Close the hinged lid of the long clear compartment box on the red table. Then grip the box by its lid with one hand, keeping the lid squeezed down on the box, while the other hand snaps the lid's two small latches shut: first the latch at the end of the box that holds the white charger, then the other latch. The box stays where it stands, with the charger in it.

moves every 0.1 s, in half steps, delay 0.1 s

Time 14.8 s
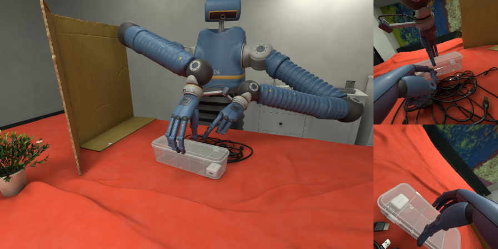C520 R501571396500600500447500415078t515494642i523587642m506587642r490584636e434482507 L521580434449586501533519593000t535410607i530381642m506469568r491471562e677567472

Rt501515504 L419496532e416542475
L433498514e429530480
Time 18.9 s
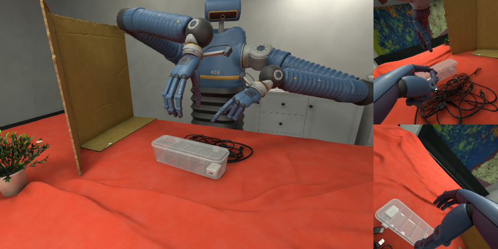C520 R501542396500600500447501415097t515485641i523598642m506598642r490599638e434466512 L535565431451586515557519580000t535410607i530382642m506469568r491471562e691548474

hold
hold
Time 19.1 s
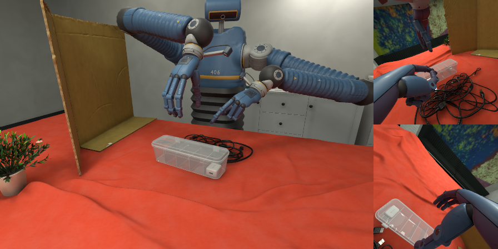C520 R501542396500600500447501415097t515485641i523598642m506598642r490599638e434467512 L535565431451586515557519580000t535410607i530382642m506469568r491471562e691548474

done
